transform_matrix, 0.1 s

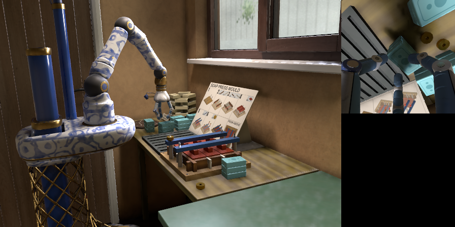R 436 195 89, 0 -1 -100, 88 48 0, 41, tips 0 -29 146, 24 15 146, -25 15 147. Base. Camera -92 -1375 468, 34 92 -21, 93 -35 -4
matrix: -0.478 0.878 -0.001 0.436 0.878 0.478 -0.005 0.195 -0.004 -0.003 -1.000 0.089; gripper: 0.041; thumb: 0.000 -0.029 0.146; index: 0.024 0.015 0.146; middle: -0.025 0.015 0.147
base: 0.000 0.000 0.000

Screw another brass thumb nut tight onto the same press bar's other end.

matrix: -0.589 0.808 -0.006 0.446 0.808 0.589 0.001 0.244 0.004 -0.005 -1.000 0.076
